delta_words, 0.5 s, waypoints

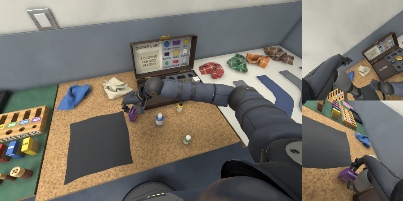R -92 557 366, 0 100 0, -95 0 31, 38, tips 15 20 124, 23 73 126, 6 73 125, -10 40 66, -22 39 59. L -47 67 382, 0 100 0, 31 0 -95, 96, tips 15 12 123, 21 -106 124, 4 -106 125, -13 -107 122, -28 -104 102. Base. Head -18 52. Camera 625, 0 79 62, 100 0 0

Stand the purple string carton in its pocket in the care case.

R down 8 tipaway 0 close 2t500503500i500497500m500497500r500500499l500500500 L left 1 E501500
